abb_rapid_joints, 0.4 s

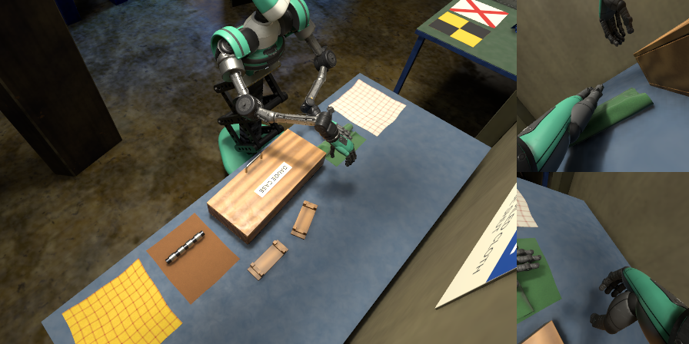R joints 76 26 -45 60 61 -71 -10, 700 -181 965, 0 0 -100, 86 50 0, 46, tips 15 17 125, 21 77 125, 4 78 126, -12 78 122, -27 80 109. L joints 49 20 -76 95 -25 -68 91, 570 -29 810, 55 -9 -83, -84 -7 -55, 30, tips 56 -103 75, 27 -144 97, 4 -154 102, -18 -145 97, -40 -124 84. Torso joints 236. Base. Camera 1041 -1036 2069, -39 41 -82, 70 71 2
T_ROB_R: MoveAbsJ [76.4,26.2,-44.7,59.6,60.6,-71.3,-10.5], vmax, fine, tool0;
T_ROB_R: g_MoveTo 45.7;
T_ROB_R: Set_thumb [15.0,16.6,124.8];
T_ROB_R: Set_index [21.0,76.7,125.5];
T_ROB_R: Set_middle [4.4,77.9,125.6];
T_ROB_R: Set_ring [-12.2,78.0,121.8];
T_ROB_R: Set_little [-27.4,79.5,109.5];
T_ROB_L: MoveAbsJ [48.8,20.4,-75.8,95.0,-25.0,-68.0,90.9], vmax, fine, tool0;
T_ROB_L: g_MoveTo 30.4;
T_ROB_L: Set_thumb [56.2,-103.2,74.8];
T_ROB_L: Set_index [26.5,-143.7,96.9];
T_ROB_L: Set_middle [4.4,-153.6,102.1];
T_ROB_L: Set_ring [-17.6,-145.0,97.1];
T_ROB_L: Set_little [-39.9,-124.4,83.6];
Set_torso [236.4];
Set_base [0.0,0.0,0.0];

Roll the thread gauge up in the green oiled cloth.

T_ROB_R: g_MoveTo 46.3;
T_ROB_R: Set_thumb [14.5,15.8,125.0];
T_ROB_R: Set_index [20.9,76.9,125.5];
T_ROB_R: Set_middle [4.4,77.8,125.7];
T_ROB_R: Set_ring [-12.1,78.2,121.8];
T_ROB_R: Set_little [-27.4,79.7,109.4];
T_ROB_L: MoveAbsJ [45.7,22.6,-76.2,101.9,-26.9,-72.0,90.6], vmax, fine, tool0;
T_ROB_L: g_MoveTo 30.0;
T_ROB_L: Set_thumb [55.3,-103.0,75.0];
T_ROB_L: Set_index [26.5,-142.9,97.2];
T_ROB_L: Set_middle [4.5,-152.9,102.7];
T_ROB_L: Set_ring [-17.6,-145.1,97.1];
T_ROB_L: Set_little [-39.9,-124.1,84.2];
Set_base [0.0,0.1,0.0];
